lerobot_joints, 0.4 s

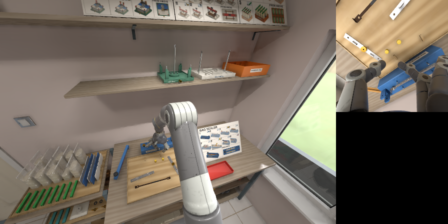R joints 2 39 5 96 -18 53 -58, 641 10 134, 1 0 -100, 67 74 0, 31, tips 0 -29 176, 30 120 161, 0 26 178, -30 125 157. Torso joints 796. Base. Camera 26 131 887, 81 -25 -53, -29 -96 0
{"j1.pos": 2.5, "j2.pos": 38.7, "j3.pos": 4.5, "j4.pos": 96.0, "j5.pos": -17.9, "j6.pos": 52.5, "j7.pos": -57.6, "grip.pos": 21, "thumb_x.pos": 0.0, "thumb_y.pos": -28.8, "thumb_z.pos": 175.7, "index_x.pos": 30.3, "index_y.pos": 120.1, "index_z.pos": 161.0, "middle_x.pos": 0.0, "middle_y.pos": 26.0, "middle_z.pos": 177.9, "ring_x.pos": -30.3, "ring_y.pos": 124.7, "ring_z.pos": 156.8, "t1.pos": 795.5, "forward.pos": 0.0, "left.pos": 0.0, "turn_left.pos": 0.0}

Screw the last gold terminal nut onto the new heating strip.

{"j1.pos": 12.8, "j2.pos": 34.3, "j3.pos": 10.9, "j4.pos": 105.4, "j5.pos": -21.4, "j6.pos": 48.0, "j7.pos": -86.4, "grip.pos": 21, "thumb_x.pos": 0.0, "thumb_y.pos": -28.6, "thumb_z.pos": 175.8, "index_x.pos": 30.3, "index_y.pos": 123.3, "index_z.pos": 157.8, "middle_x.pos": 0.0, "middle_y.pos": 26.2, "middle_z.pos": 177.9, "ring_x.pos": -30.3, "ring_y.pos": 124.3, "ring_z.pos": 156.9, "t1.pos": 794.7, "forward.pos": 0.0, "left.pos": 0.0, "turn_left.pos": 0.0}
